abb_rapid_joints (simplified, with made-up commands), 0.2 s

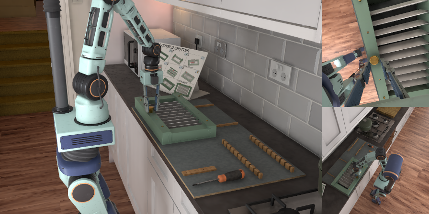R joints -24 10 3 132 -1 38 -63, 332 155 101, 0 0 -100, 100 3 0, 35. Torso joints 423. Base. Camera -135 -1335 712, 30 88 -36, 95 -32 1
MoveAbsJ [-24.3,10.3,3.2,131.8,-1.0,38.0,-63.3], v10, fine, tool0;
g_MoveTo 34.8;
Set_torso [423.5];
Set_base [0.0,0.0,0.0];

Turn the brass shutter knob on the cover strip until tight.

MoveAbsJ [-25.3,11.6,3.5,130.0,-1.5,38.7,-61.6], v60, fine, tool0;
Set_base [-0.1,-0.1,0.0];
